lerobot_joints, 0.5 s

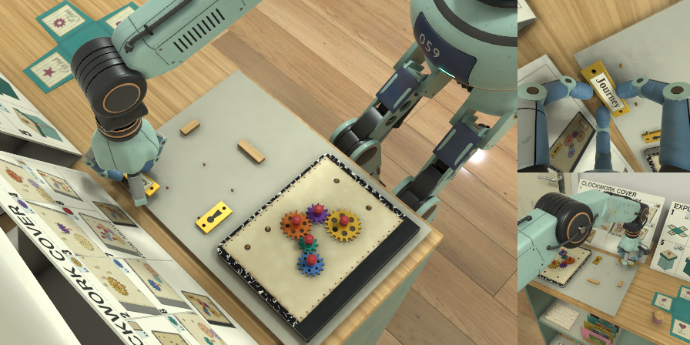R joints 6 60 44 1 65 -139, 661 -70 820, 1 -1 -100, -68 73 -1, 29, tips 0 -23 132, 21 12 132, -18 9 132. Torso joints 240. Camera 839 442 1713, -33 -39 -86, -80 60 3
{"j1.pos": 5.7, "j2.pos": 60.2, "j3.pos": 44.4, "j4.pos": 0.8, "j5.pos": 65.4, "j6.pos": -138.8, "grip.pos": 20, "thumb_x.pos": 0.0, "thumb_y.pos": -22.8, "thumb_z.pos": 131.7, "index_x.pos": 21.1, "index_y.pos": 11.7, "index_z.pos": 132.4, "middle_x.pos": -18.2, "middle_y.pos": 9.2, "middle_z.pos": 131.8, "t1.pos": 240.0}

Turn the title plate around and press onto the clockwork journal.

{"j1.pos": 3.2, "j2.pos": 48.1, "j3.pos": 62.6, "j4.pos": 0.1, "j5.pos": 59.6, "j6.pos": -108.8, "grip.pos": 10, "thumb_x.pos": 0.0, "thumb_y.pos": -21.3, "thumb_z.pos": 130.9, "index_x.pos": 16.6, "index_y.pos": 9.6, "index_z.pos": 130.4, "middle_x.pos": -16.0, "middle_y.pos": 8.9, "middle_z.pos": 131.0, "t1.pos": 240.0}
